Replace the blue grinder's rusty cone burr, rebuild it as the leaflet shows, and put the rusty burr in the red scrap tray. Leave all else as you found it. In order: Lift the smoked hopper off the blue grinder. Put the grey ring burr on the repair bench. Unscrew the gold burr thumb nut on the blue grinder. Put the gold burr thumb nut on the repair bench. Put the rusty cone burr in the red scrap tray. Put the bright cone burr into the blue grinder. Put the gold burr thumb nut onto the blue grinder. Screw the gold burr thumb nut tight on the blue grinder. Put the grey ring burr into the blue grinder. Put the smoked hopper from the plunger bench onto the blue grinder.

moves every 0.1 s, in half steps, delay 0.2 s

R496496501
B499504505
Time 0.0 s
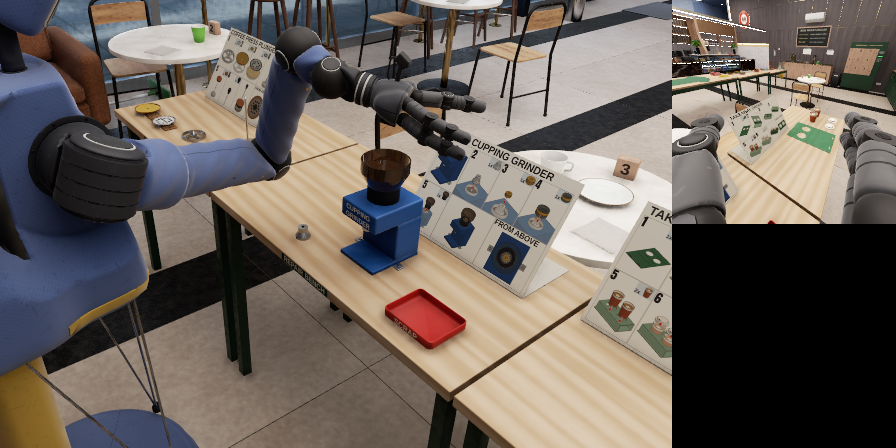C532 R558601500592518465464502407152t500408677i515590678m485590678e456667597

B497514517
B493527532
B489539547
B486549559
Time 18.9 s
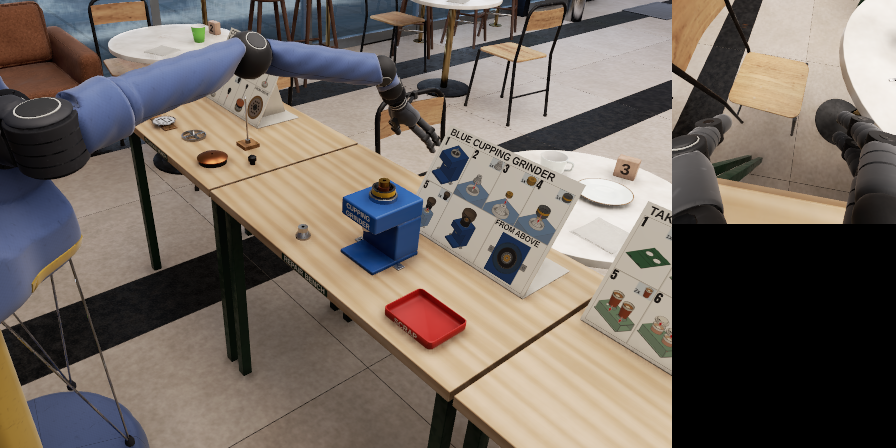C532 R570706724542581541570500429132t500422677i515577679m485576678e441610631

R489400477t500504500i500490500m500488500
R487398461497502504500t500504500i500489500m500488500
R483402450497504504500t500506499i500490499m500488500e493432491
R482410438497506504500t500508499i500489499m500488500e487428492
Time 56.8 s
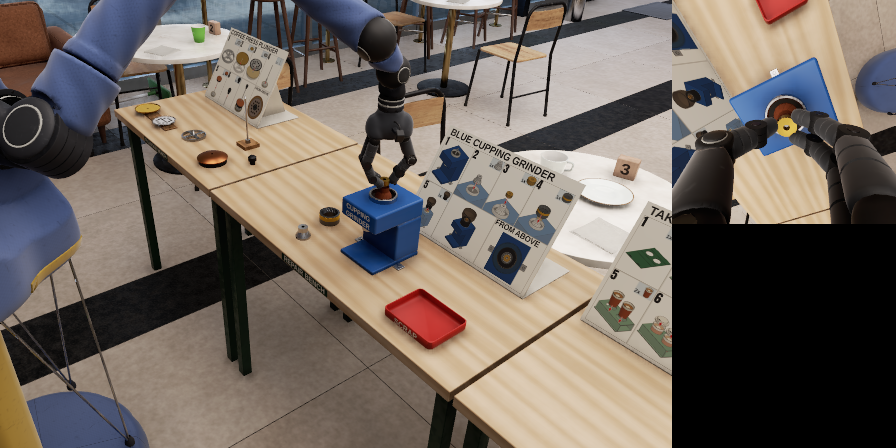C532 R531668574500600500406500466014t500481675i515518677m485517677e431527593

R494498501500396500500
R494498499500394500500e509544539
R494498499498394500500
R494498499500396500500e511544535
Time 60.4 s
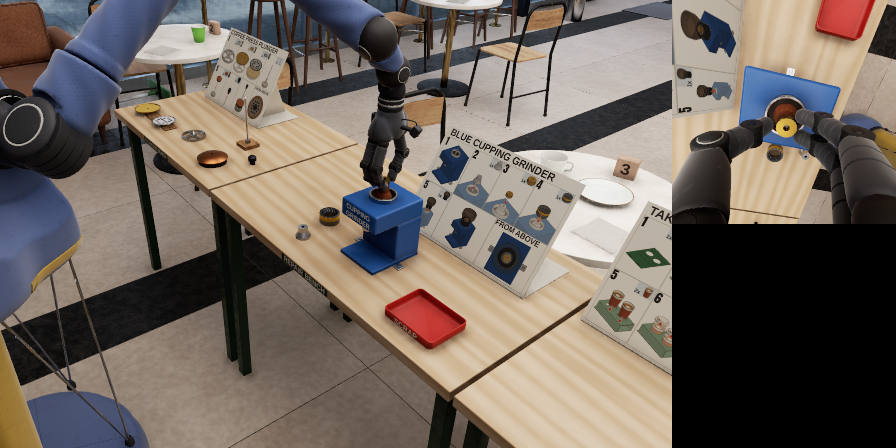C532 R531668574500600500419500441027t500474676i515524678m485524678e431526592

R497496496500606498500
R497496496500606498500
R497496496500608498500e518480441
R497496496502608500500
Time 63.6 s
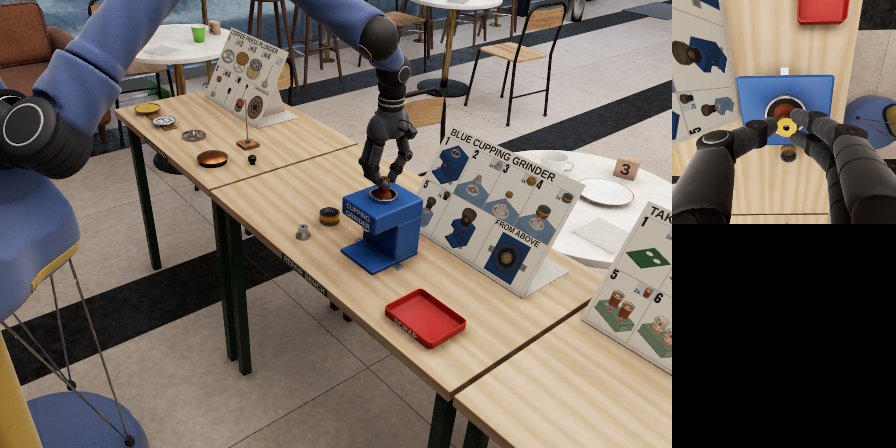C532 R531668574500600500429500430014t500481676i515517678m485518677e430531598

R494496499500394500500
R494496499500394500500
R492498499500396500500e512544531
R492498499500396500500e513540524
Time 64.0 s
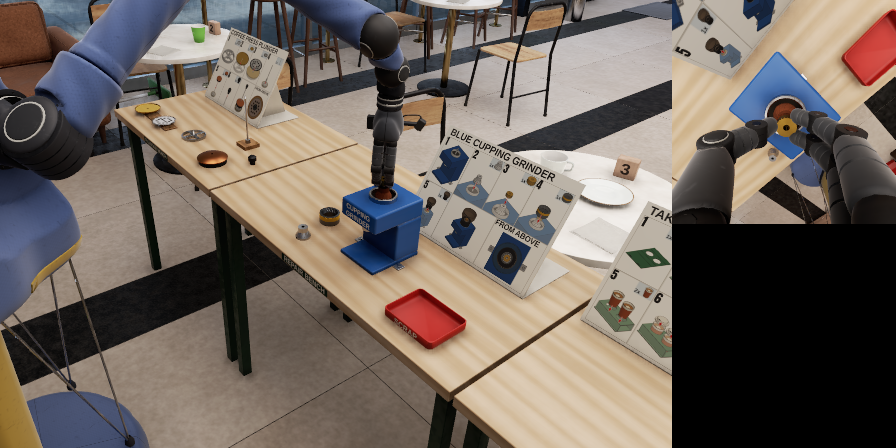C532 R530668575500600500498500400014t500481676i515518678m485518677e429539607

R494496497500398502500e515542522
R494498497500400502500
R494498497500400500500e515542522
R494496497500398500500
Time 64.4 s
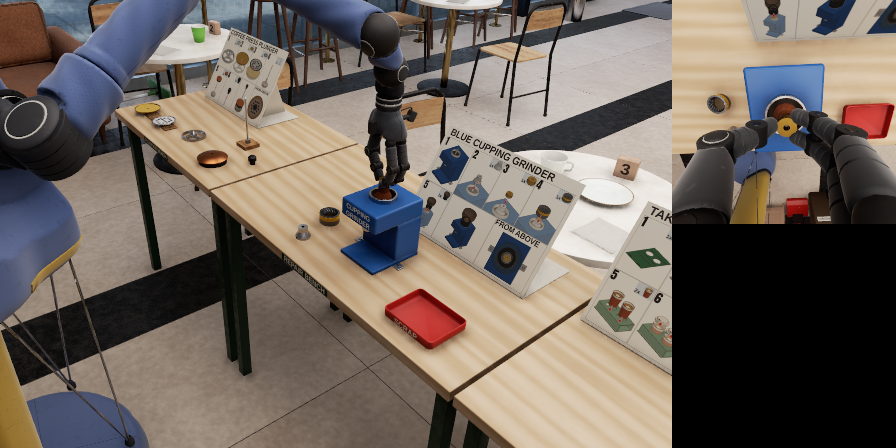C532 R530668574500600500567500426014t500481676i515518678m485518677e430547614

R496496497500400500500
R496496497500400502500e516538514
R496494497500402502500
R497492494500400500500e515534510
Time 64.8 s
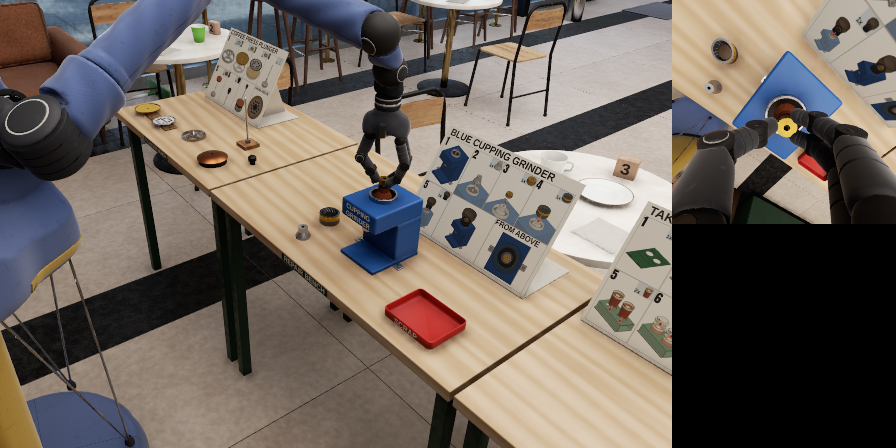C532 R529668574500600500600500491014t500481676i515518678m485519677e430554619

R497492496500420500500e513528508
R498492498500460500500e512516500
Re512508496
Rt500514494i500486494m500489497
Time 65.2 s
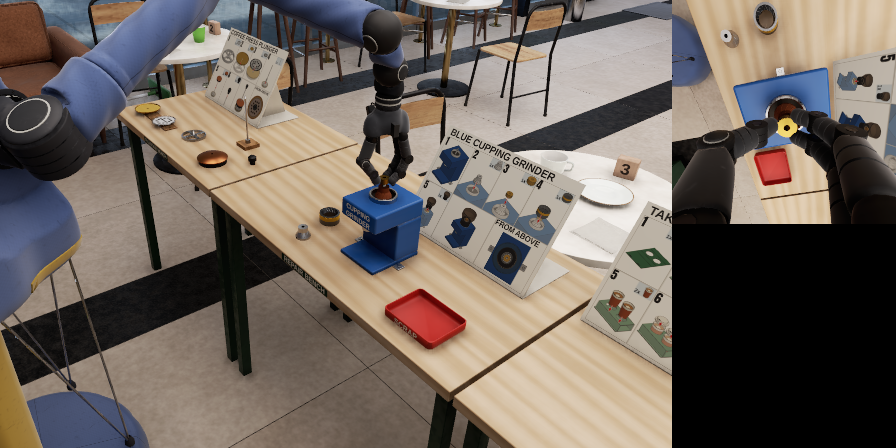C532 R529667574500600500590500543014t500481676i515518678m485519677e431559621

Rt500511496i500489496m500492498
hold
hold
R498498498t500511495
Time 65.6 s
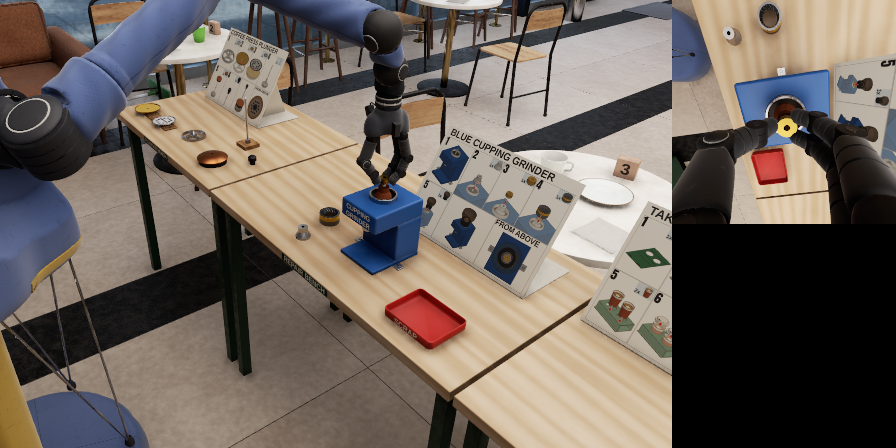C532 R529667574500600500590500543015t500481676i515518678m485519678e431559621

hold
hold
hold
R496486499e505490489
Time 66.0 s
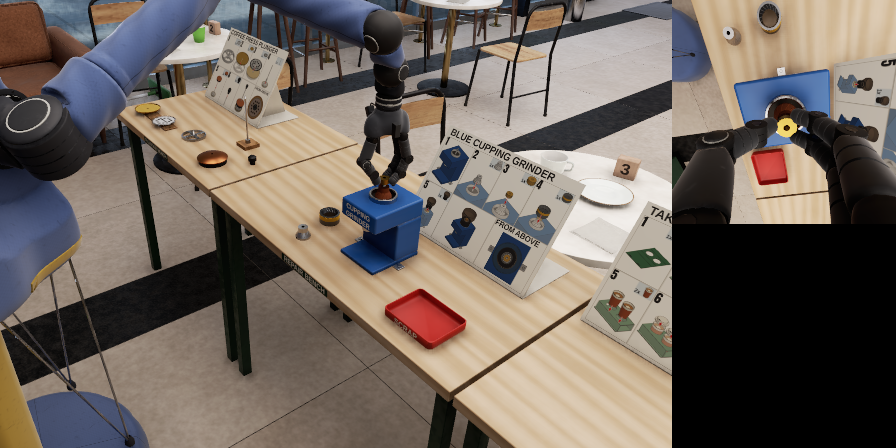C532 R529667573500600500590500543015t500481676i515518678m485519678e431559621

R499476496500502500500e503470477
R518474483500514500500e518458457
R542480470500530500500e543468444
R567500455500550500500e570488432
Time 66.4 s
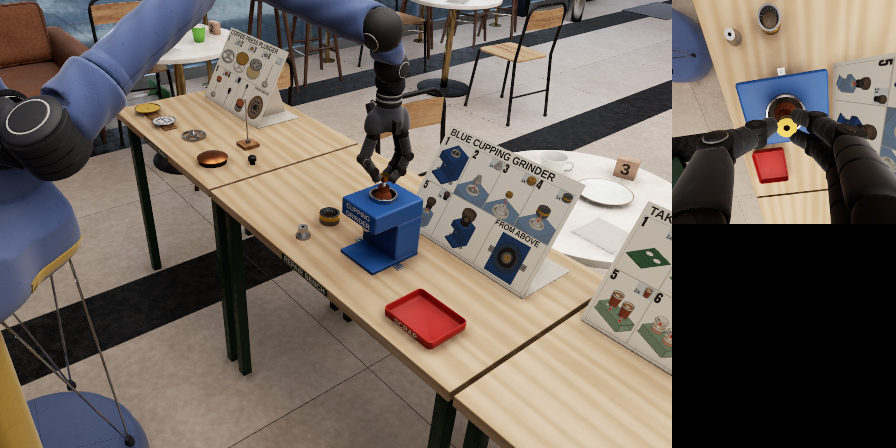C532 R531664572500600500592500540015t500481676i515518678m485519678e432553616

R581520445500566498500t500512495i500488495m500491497e585502426
R587534442500574498500t500514494i500487494m500490496e588510420
R581544445500578498500t500516494i500485494m500488496e586516418
R574554448500582498500t500517493i500485494m500487495
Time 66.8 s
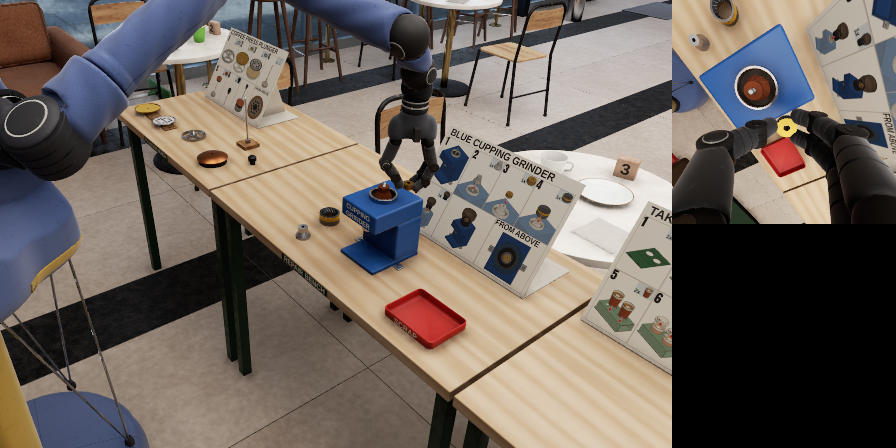C532 R548668562499600500600501496015t500481676i515517678m485519678e447551601

R570564450501586496500
R563576457501584496500e576550435
R555584462499584496500e571554440
R544594470500582498500e563552441
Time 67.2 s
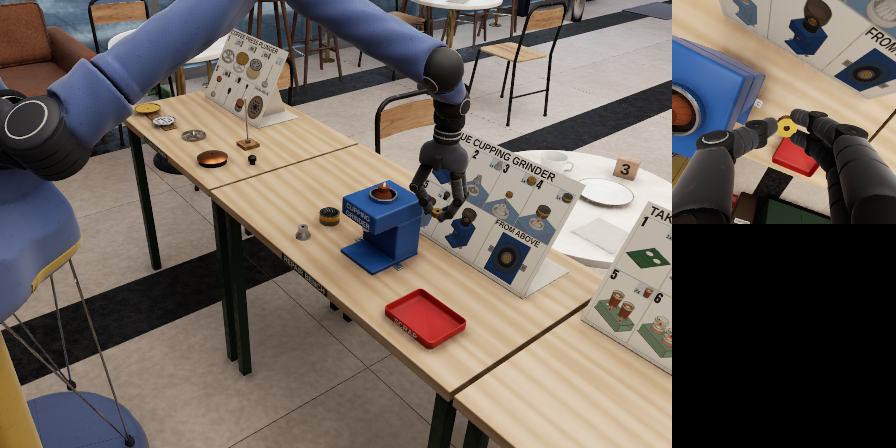C532 R564682552499600500579501439014t500481676i515517678m485518678e463556586

R533598475499578496500e557552446
R522600481499572496500e548552455
R511598488499564496500
R503580496500542498500
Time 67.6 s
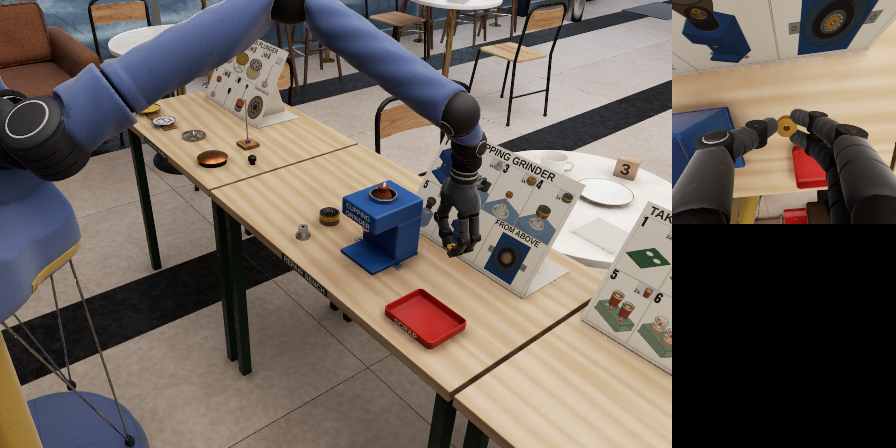C532 R572704547499600500533500406014t500481676i515517678m485518678e474565575

R498560498500522498500
R496534501
R496520499t500513495i500489496m500491497
Rt500504499i500496499m500497499
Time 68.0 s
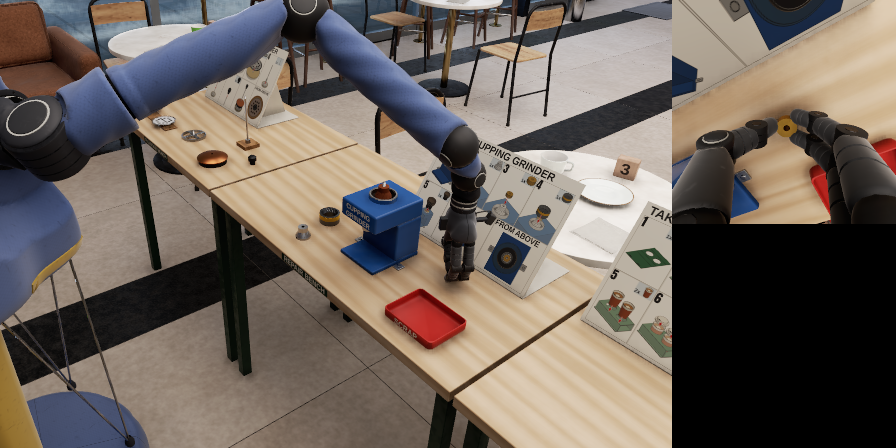C532 R573718546499600500512500401014t500481676i515517678m485518678e478572573

R498500498t500499500i500501500m500501500
Rt500498500i500502500m500502500
Rt500497500i500503500m500503500
Rt500496500i500504500m500504500
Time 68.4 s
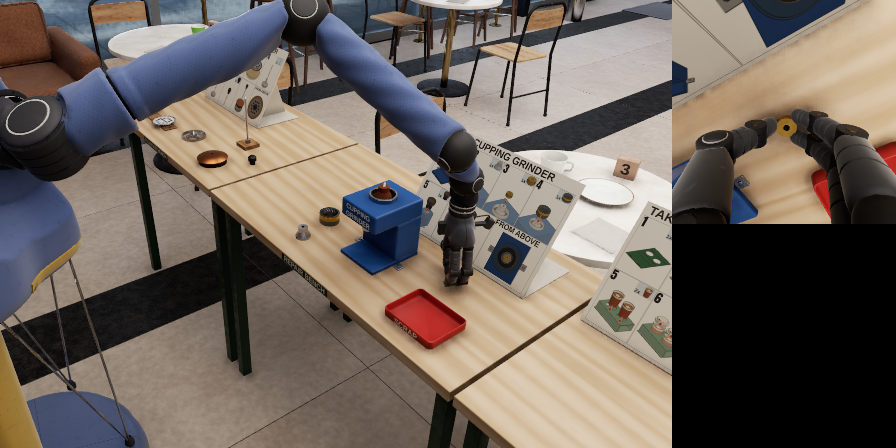C532 R573719546500600500513500401018t500479676i515519678m485520678e479573573

Rt500491500i500510500m500509500
Rt500489500i500511500m500510500
Rt500489501i500511500m500509500
Rt500492501i500508500m500507500
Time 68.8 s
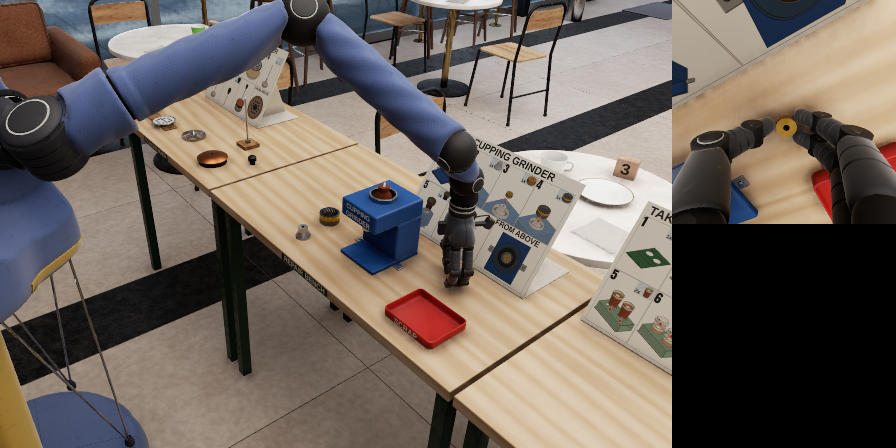C532 R573719546500600500513500401032t500472676i515526678m485527678e479573573

Rt500498501i500503501m500502501
Rt500505499i500495499m500496499
Rt500513497i500488498m500489498
Rt500520494i500483496m500484496
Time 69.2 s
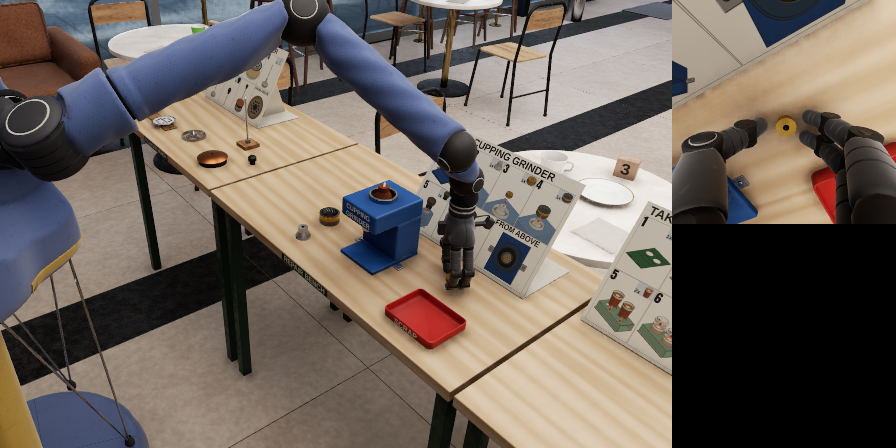C532 R573719546500600500513500401041t500468676i515532678m485531678e479573573

Ri500486497m500487497
R496492501t500491503i500506502m500506502
R496480501t500486505i500510503m500509503
R496466501i500510503
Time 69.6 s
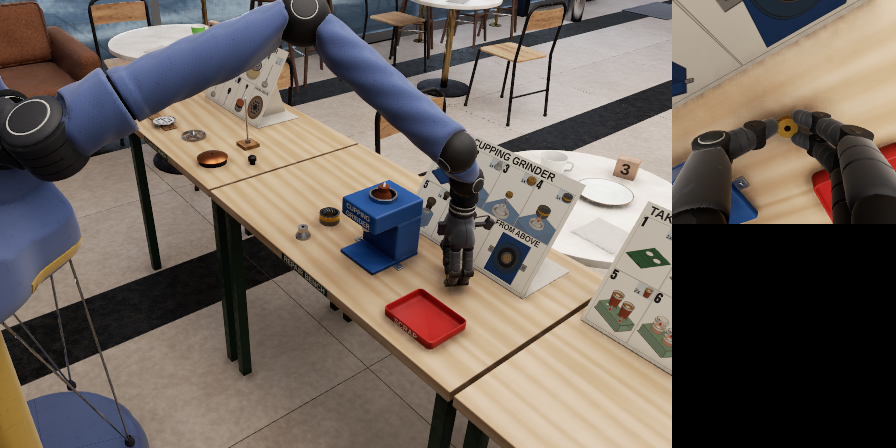C532 R573720546500600500513500401018t500480673i515520676m485521676e479573573

R496442499501500496500t500496501i500503501m500503501
R494422501503500490500t500502500m500499500e476454505
R486412504503498477500i500498500e456440530
R481412509502496467500e441440554
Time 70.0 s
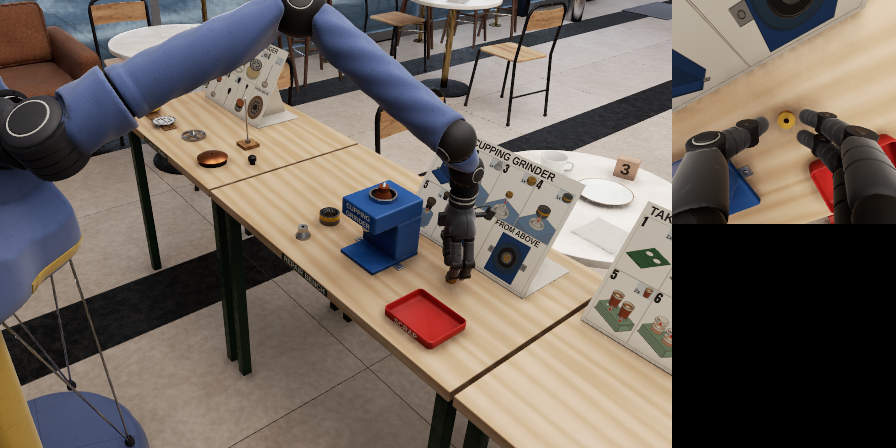C532 R573709546503600501513500401037t500469677i515529679m485529678e474565575

R475420511503496463500
R473428512503496463500
R469432512503494463500
R464430519503494465500e432460549
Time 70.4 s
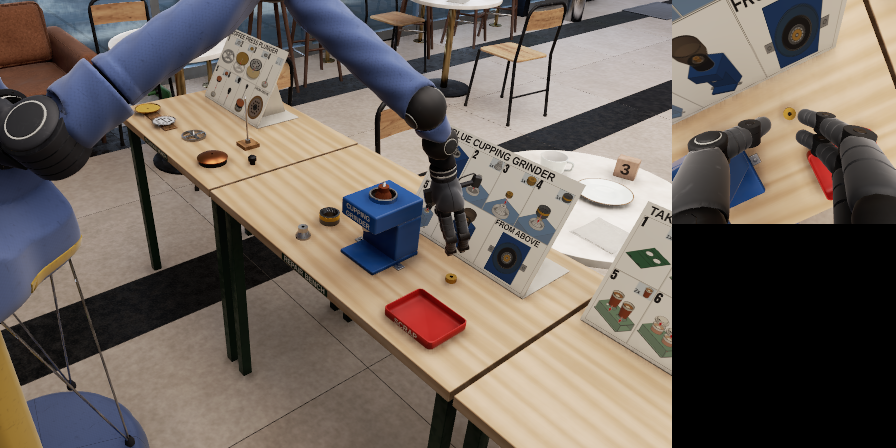C532 R569692549528596504516500401034t500471677i515527679m485528678e459551587

R451424527502492471500e427454542
R440418534500490482500e426452536
R437422541496490503500
R439434542495492523500
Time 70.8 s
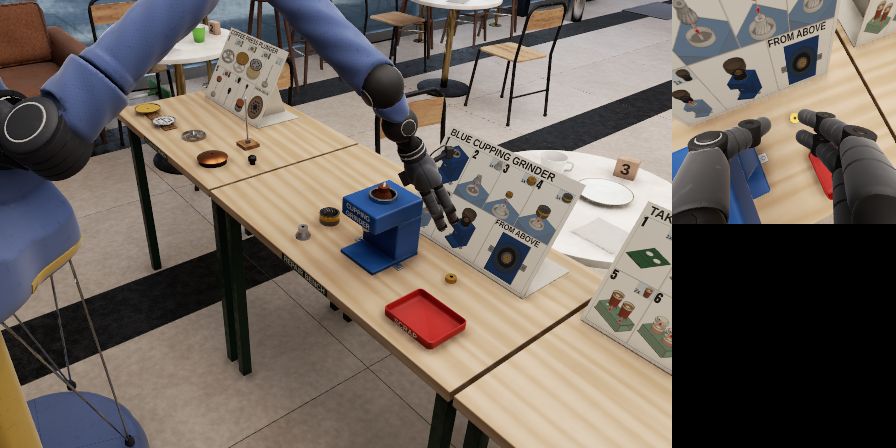C532 R560677554547588508521498402033t500471677i515527679m485528678e441539597

R445450542492494533500
R450458537491494538500e487480492
R448464537489494540500e496486486
R445466538489496540500e500490488
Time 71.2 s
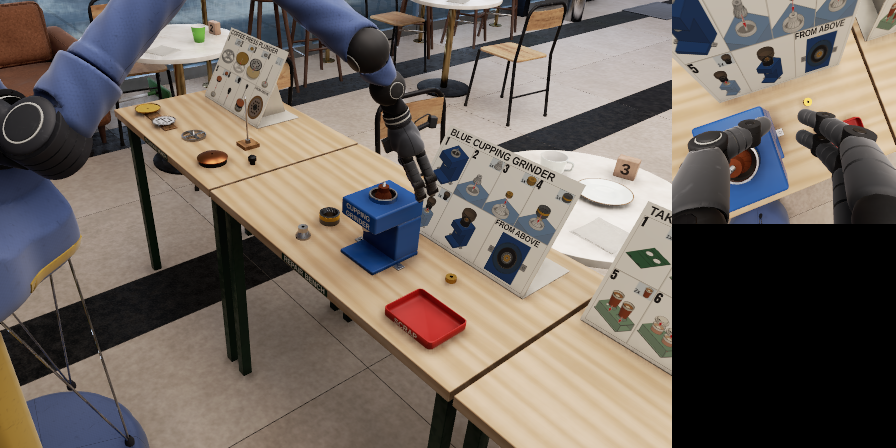C532 R547665563529595506527497404033t500471677i515527679m485528678e431532599

R437470543489496536500e497494494
R435476545490498530500e494494499
R446490535493498521500e496500503
R464498521
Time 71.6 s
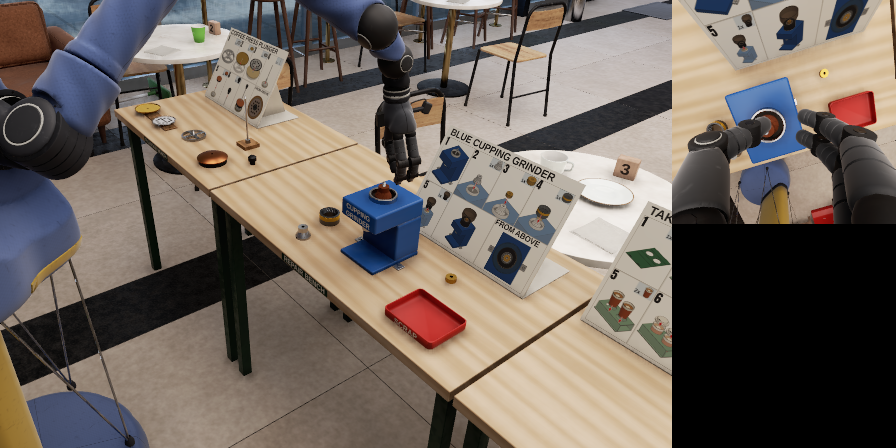C532 R534660572506600498530497405033t500471677i515527679m485528678e426529599

R483502508
hold
hold
R496496501
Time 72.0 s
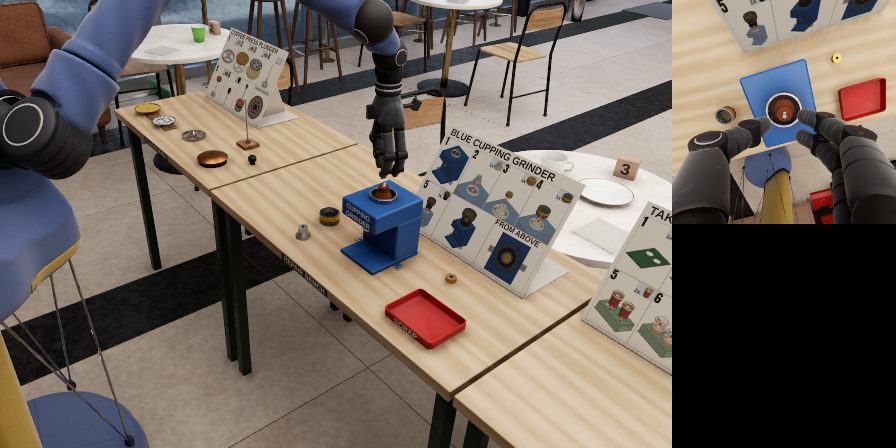C532 R530660574502600497531496405033t500471677i515527679m485527678e425528600

hold
hold
hold
hold
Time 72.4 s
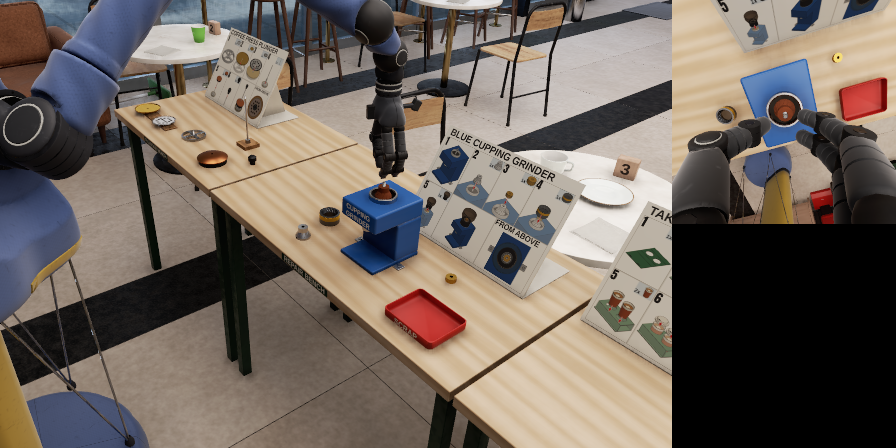C532 R530660575501600497531497405033t500471677i515527679m485527678e425528600

R496496499
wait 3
R498510498
R498524498
R498542498
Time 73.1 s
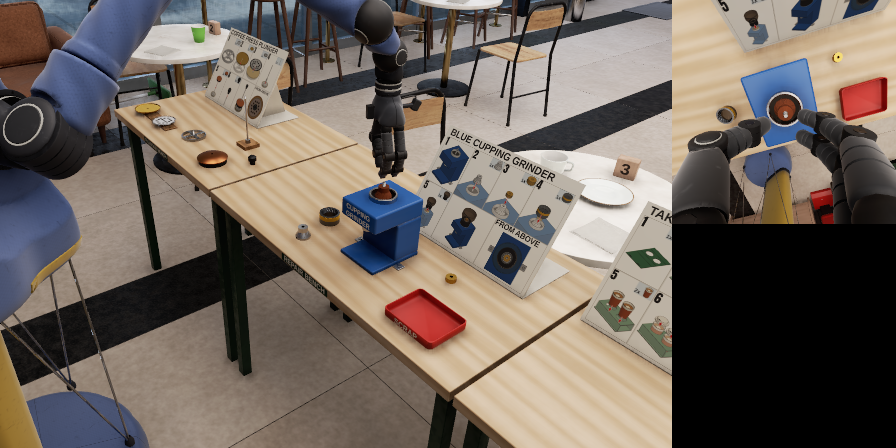C532 R530660575501600497531497405033t500471677i515527679m485527678e425529600

R498552498
R498544498
R496528497e523520503
R496510497e516510498
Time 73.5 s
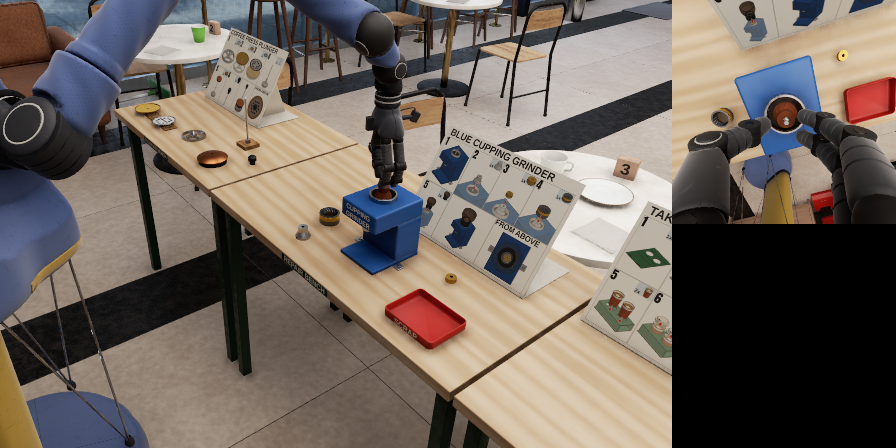C532 R530670575501600497531497405033t500471677i515527679m485527678e429535603

Re514508496
hold
Rt500505500i500495500m500495500
Rt500513500i500487500m500488500
